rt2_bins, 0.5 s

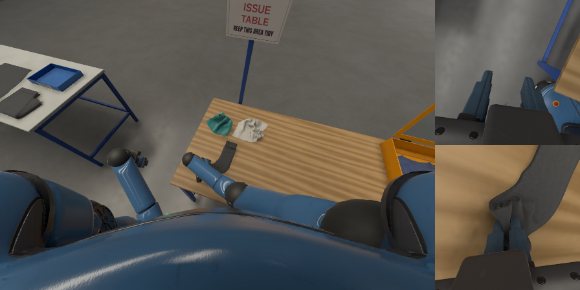R 421 41 22, 9 -46 -88, 17 -87 47, 10. L 400 403 192, 32 15 -93, -15 -97 -21, 42. Base. Head 0 60. Camera 96 0 898, 50 0 -87, 0 -100 0

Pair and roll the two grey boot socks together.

0 129 125 137 150 133 133 240 128 128 128 128 128 128 141 128 128 128 128 128
